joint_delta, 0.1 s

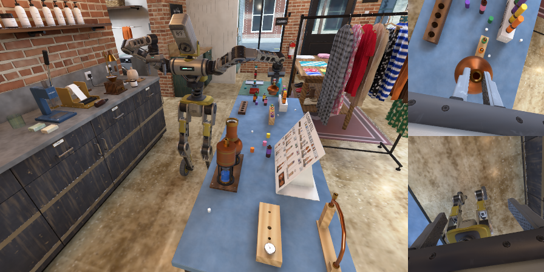R joints 133 41 -94 114 -50 99 -106, 315 -134 436, 0 0 -100, 0 -100 0, 110. L joints 123 35 80 94 39 66 68, -16 630 320, -46 -6 -89, -15 99 1, 22. Torso joints 452. Base. Camera 1511 642 751, -80 -30 -51, -33 94 -4

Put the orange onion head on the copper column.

R499501499502499498500500 L479430483549486576574478 T501 B500500500
